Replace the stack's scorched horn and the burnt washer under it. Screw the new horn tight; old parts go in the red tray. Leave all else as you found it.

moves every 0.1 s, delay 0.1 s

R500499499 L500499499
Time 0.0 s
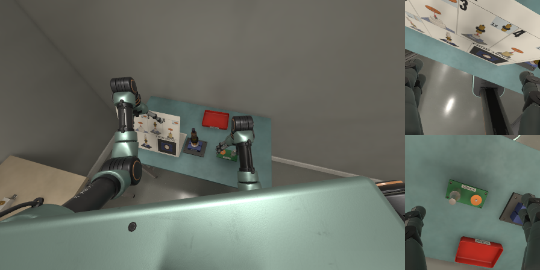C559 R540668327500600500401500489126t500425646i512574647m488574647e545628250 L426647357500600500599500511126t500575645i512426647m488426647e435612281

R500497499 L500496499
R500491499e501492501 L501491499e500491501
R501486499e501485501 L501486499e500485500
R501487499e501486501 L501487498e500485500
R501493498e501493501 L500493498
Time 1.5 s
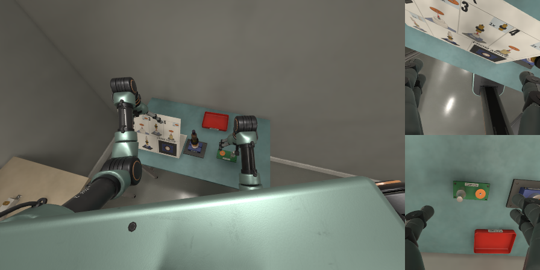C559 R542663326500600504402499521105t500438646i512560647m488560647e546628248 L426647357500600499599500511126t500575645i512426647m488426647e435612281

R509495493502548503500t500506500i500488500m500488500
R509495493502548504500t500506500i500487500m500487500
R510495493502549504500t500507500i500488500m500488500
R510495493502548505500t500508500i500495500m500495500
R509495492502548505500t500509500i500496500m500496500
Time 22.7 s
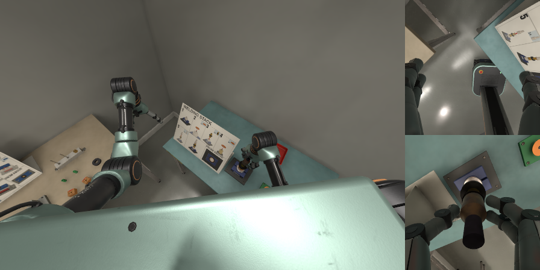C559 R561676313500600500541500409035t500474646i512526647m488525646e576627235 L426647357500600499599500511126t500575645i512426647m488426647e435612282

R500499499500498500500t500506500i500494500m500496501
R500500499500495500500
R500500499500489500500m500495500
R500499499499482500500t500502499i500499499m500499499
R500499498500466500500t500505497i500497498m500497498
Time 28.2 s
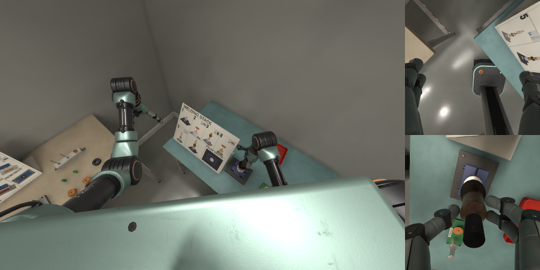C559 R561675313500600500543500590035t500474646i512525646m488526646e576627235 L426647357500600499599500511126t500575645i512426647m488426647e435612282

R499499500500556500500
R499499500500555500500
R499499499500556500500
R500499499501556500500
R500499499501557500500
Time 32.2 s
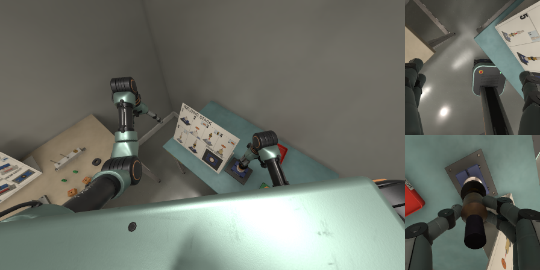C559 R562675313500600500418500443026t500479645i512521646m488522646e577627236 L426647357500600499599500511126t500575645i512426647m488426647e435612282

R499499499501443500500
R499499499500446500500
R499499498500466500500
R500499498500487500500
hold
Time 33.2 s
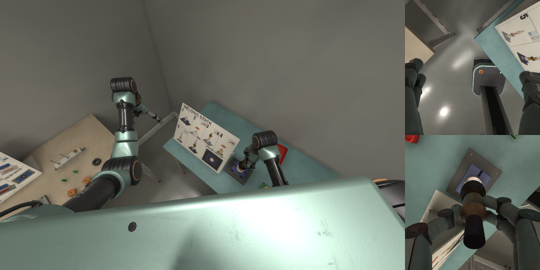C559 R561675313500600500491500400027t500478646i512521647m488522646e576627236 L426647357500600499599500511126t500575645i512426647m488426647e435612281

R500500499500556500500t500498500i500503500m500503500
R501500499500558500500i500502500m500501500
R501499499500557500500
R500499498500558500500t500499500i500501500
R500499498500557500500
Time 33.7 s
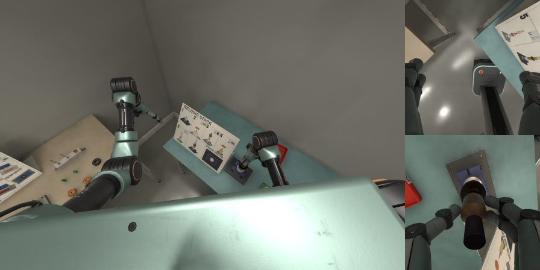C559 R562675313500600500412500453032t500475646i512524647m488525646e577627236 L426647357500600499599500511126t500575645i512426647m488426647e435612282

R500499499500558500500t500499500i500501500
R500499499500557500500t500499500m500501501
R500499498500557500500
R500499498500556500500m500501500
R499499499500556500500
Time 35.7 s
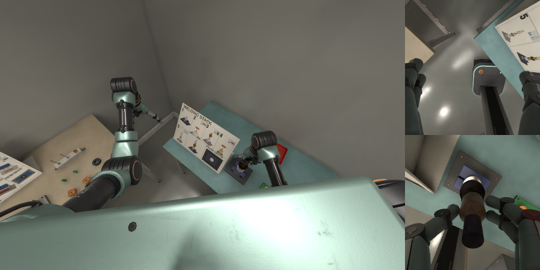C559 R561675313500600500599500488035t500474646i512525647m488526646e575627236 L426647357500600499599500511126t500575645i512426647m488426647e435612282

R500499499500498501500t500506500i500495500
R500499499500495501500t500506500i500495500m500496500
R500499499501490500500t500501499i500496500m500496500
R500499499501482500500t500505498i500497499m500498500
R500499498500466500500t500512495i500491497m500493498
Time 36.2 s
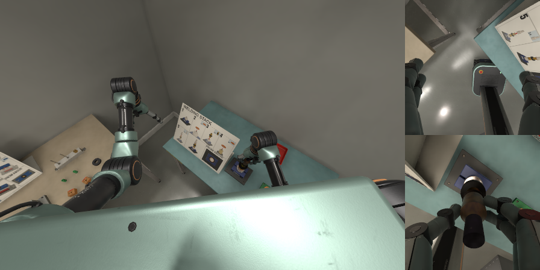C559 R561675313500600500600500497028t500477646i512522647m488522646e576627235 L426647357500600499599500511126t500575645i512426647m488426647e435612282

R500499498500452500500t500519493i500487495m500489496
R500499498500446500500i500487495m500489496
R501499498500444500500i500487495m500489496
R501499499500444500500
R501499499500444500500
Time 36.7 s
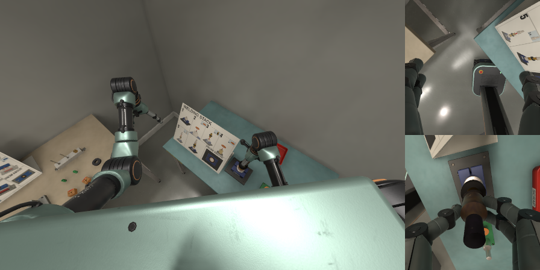C559 R561675313500600500568500573025t500479645i512521646m488521646e576627235 L426647357500600499599500511126t500575645i512426647m488426647e435612282

R501499499500443500500
R501499499500445500500
R501499499500445500500
R501499499500444500500
R500499499500444500500
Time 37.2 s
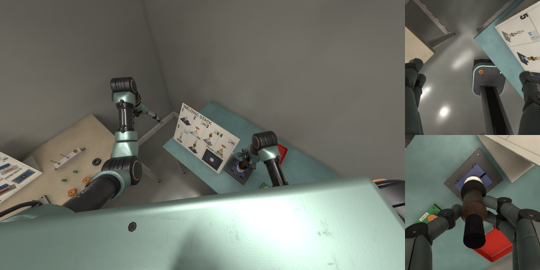C559 R561675313500600500470500596025t500479645i512521646m488521646e576627235 L426647357500600499599500511126t500575645i512426647m488426647e435612282

R500499499500443500500
R500499499500444500500
R500499499500445500500
R500499499500443500500
R500499499500444500500
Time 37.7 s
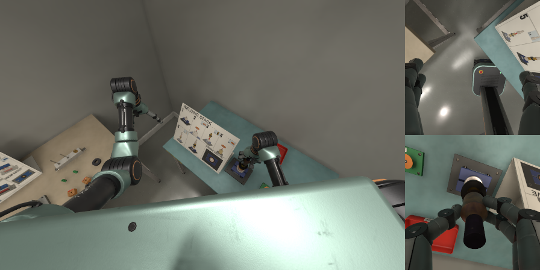C559 R562675313500600500402500522025t500479645i512521646m488521646e576627235 L426647357500600499599500511126t500575645i512426647m488426647e435612281

R500499499500444500500
R500499499500444500500
R499499499500444500500
R499498499500444500500
R500496499500444500500
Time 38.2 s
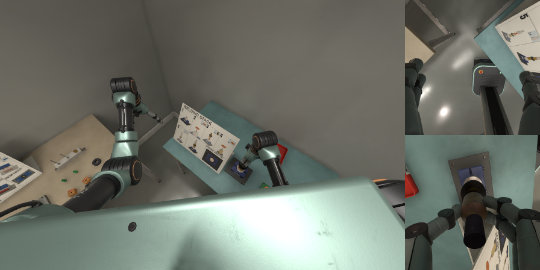C559 R562675313500600500433500426025t500479645i512521646m488521646e576627236 L426647357500600499599500511126t500575645i512426647m488426647e435612281

R500494499500448500500
R500495499500468500500
R500497498500489500500
hold
hold
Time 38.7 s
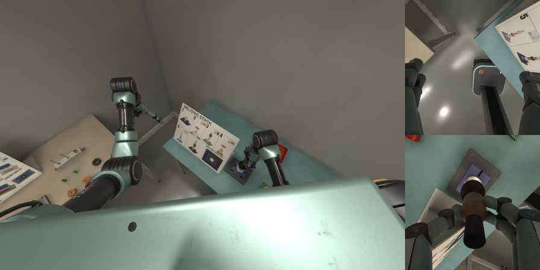C559 R561674313500600500498500400025t500479645i512521646m488521646e576627236 L426647357500600499599500511126t500575645i512426647m488426647e435612282

R499494500
R502490501500502500500
R514494506501511500500
R528501511501521500500
R540514517500530500500
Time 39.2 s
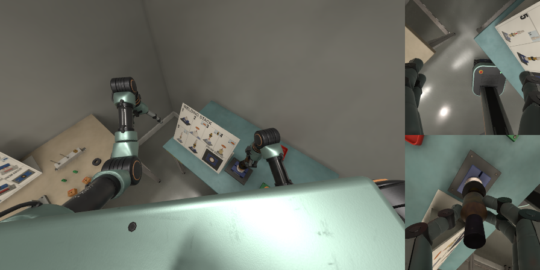C559 R564672315500600500490500400025t500479645i512521646m488521646e581626238 L427647357500600499599500511126t500575645i512426647m488426647e435612282

R549526521500536500500
R553532522500539500500
R552532523501540500500
R550531522501539500500
R550530521501538500500
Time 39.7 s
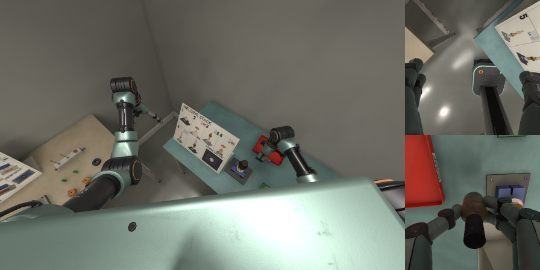C559 R589686326500600500431500427025t500479645i512521646m488521646e599618247 L426647357500600500599501511126t500575645i512426647m488426647e435612281

R549529521501537500500
R547528520500536499500
R541526517501531499500
R533523515502526499500
R529520513502523499500
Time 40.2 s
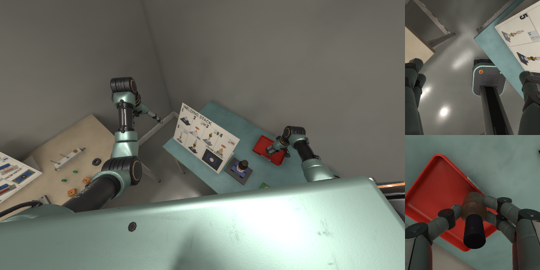C559 R615703337499600500401499486025t500479645i512521646m488521646e601615264 L426647357500600500599501511126t500575645i512426647m488426647e435612281

R521522509503518498500
R511526504505511496500
R503519501504504497500
R500507500502501498500
R498499499
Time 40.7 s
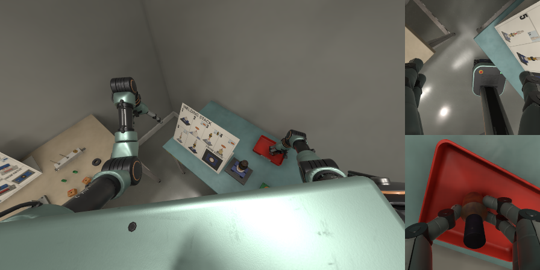C560 R626715342503600505401502515025t500479645i512521646m488521646e596612279 L426647357500600499599501511126t500575645i512426647m488426647e435612281

hold
Ri500486496m500488496
hold
hold
R498498499
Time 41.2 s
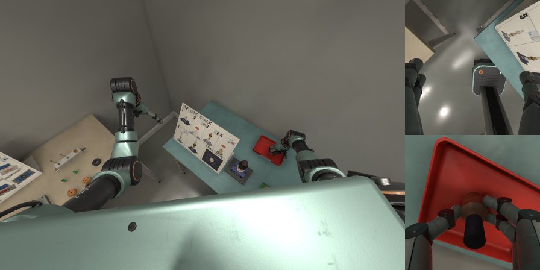C559 R626716342504600506401503515025t500479645i512521646m488521646e596612279 L426647357500600499599501511126t500575645i512426647m488426647e435612281

R497498499
hold
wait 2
Rt500511497i500491498m500492498
R499497499t500503499i500498499m500498499
R499496499t500499500i500501500m500501500
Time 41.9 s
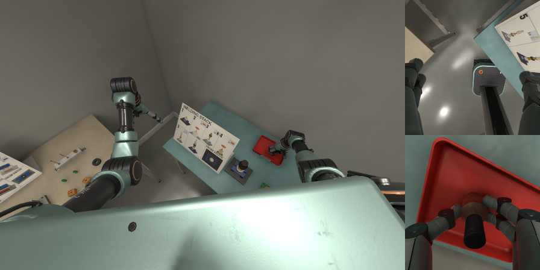C559 R626716342504600506401503515025t500479645i512521647m488521646e595612278 L426647357500600499599500511126t500575645i512426647m488426647e435612281

R500494499t500498500i500502500m500502500
R500488499t500497500i500503500m500503500
R499480499t500494500i500505500m500505500
R499467498499500501500t500486500i500513500m500513500
R499453498
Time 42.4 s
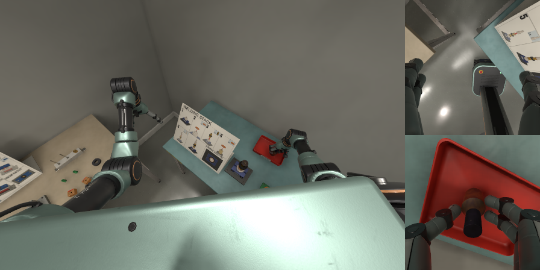C560 R626711342504600506401503515033t500475646i512525647m488525646e598613274 L426647357500600499599500511126t500575645i512426647m488426647e435612281

R496444497498500501500
R490441494498500502500
R475448488498500502500t500499500
R460461481497500502500
R449475476497500502500
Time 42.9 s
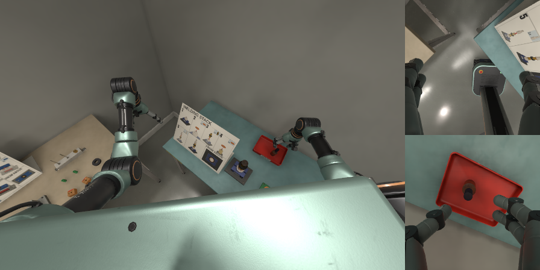C559 R620684340502600503401502515057t500462646i512536647m488536646e611608260 L426647357500600499599501511126t500575645i512426647m488426647e435612281

R444485473
R442491473499500501500
R442491473499500501500
R443491473
R441491472
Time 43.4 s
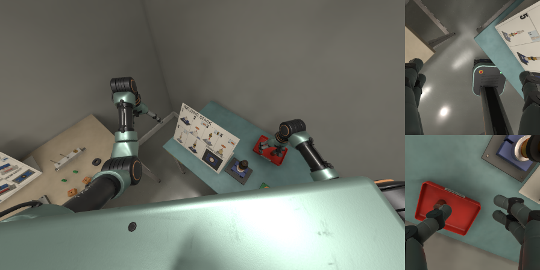C559 R591675327501600501401500514057t500462646i512537647m488536646e607613248 L426647357500600499599501511126t500575645i512426647m488426647e435612282

R443491473
R447494475
R462506481
R479516490
R493514496
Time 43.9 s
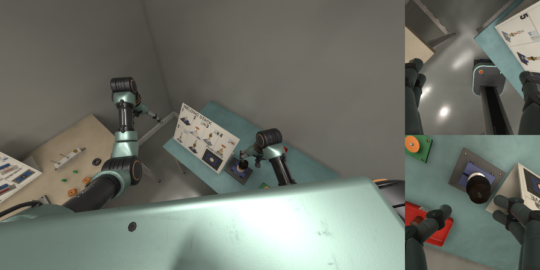C559 R564673314500600501401500515057t500462646i512537647m488536646e580626236 L427647357500600499599500511126t500575645i512426647m488426647e435612282

hold
R501500499
hold
hold
hold
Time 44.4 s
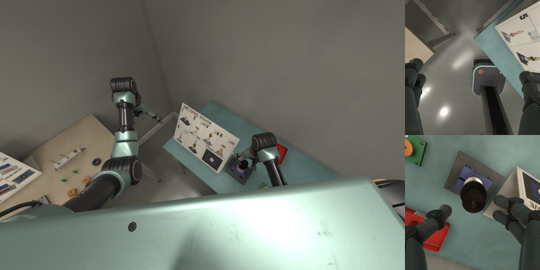C559 R561677313500600500401500515057t500462646i512537647m488536646e575627235 L426647357500600499599501511126t500575645i512426647m488426647e435612282

R500510499500500502500t500509500i500491500m500492501
R501519499500500503500t500512500i500488500m500488501
R501514499500500502500t500512500i500488500m500488500
Rt500502500i500498500m500499500
Rt500505499i500496499m500496499
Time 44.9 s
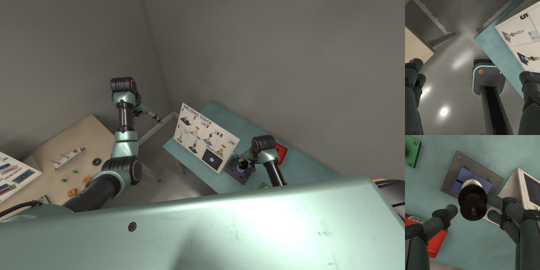C559 R561683313497600500401497515037t500472646i512527647m488527647e577626234 L426647357500600499599500511126t500575645i512426647m488426647e435612282

R500499498501500500500t500504500i500496500m500496500
Rt500503499i500497499m500497499
R500499499t500504499i500497499m500497499
hold
Rt500505499i500497500m500496500
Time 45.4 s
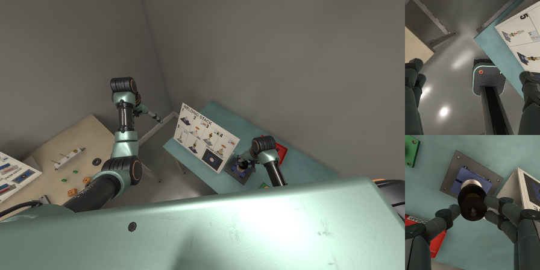C559 R562683313497600501401497514032t500475645i512524646m488524646e577626234 L426647357500600499599500511126t500575645i512426647m488426647e435612282

hold
hold
Ri500497499m500496499
hold
hold
hold
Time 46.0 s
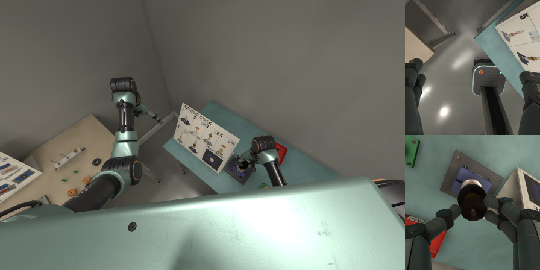C559 R561683313497600501401497514030t500476645i512523646m488524647e577626234 L426647357500600499599500511126t500575645i512426647m488426647e435612282

R501500499
hold
R501500499
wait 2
R500496499
R500492499
R500486499
R501481500500501500500
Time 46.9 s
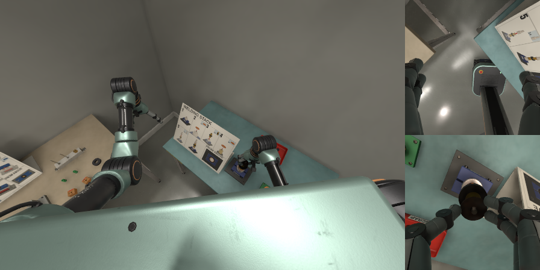C559 R562681313497600501401497515030t500476645i512523646m488524647e578626234 L426647357500600499599500511126t500575645i512426647m488426647e435612282

R508475504500505500500
R518475510499510500500
R532495520499518499500
R543521527499524499500
R548532529500527499500
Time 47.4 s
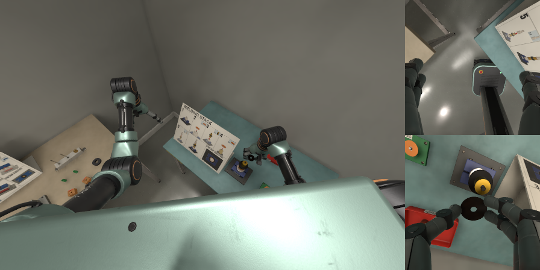C559 R570673318498600500405498530030t500476645i512523646m488524647e590623241 L427647357500600500599500511126t500575645i512426647m488426647e435612282

R549534530500528499500
R549534530500528499500
R548533529500528499500
R543530526501525499500
R540529524501523499500
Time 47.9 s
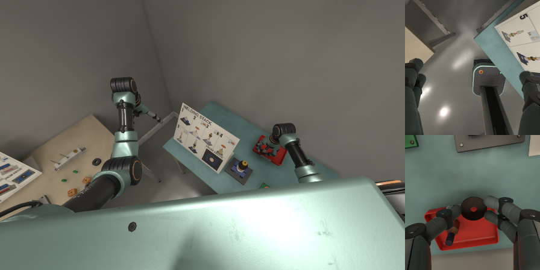C559 R596692334499600499432500574030t500476645i512523646m488524647e598618256 L426647357500600500599500511126t500575645i512426647m488426647e435612281

R532529520501519499500
R522529514502513499500
R515529509502509499500
R513530507502508498500
R507530505504505497500
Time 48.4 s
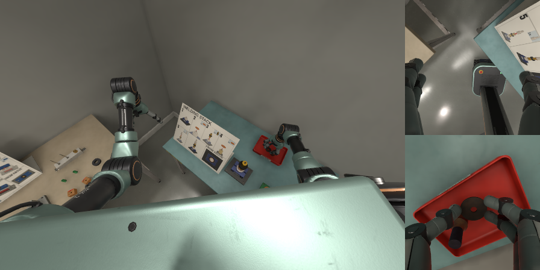C559 R613708344499600500459499591030t500476645i512523646m488524647e594615274 L426647357500600500599501511126t500575645i512426647m488426647e435612281

R503529501505502497500
R500518499504500498500
hold
hold
R498500498
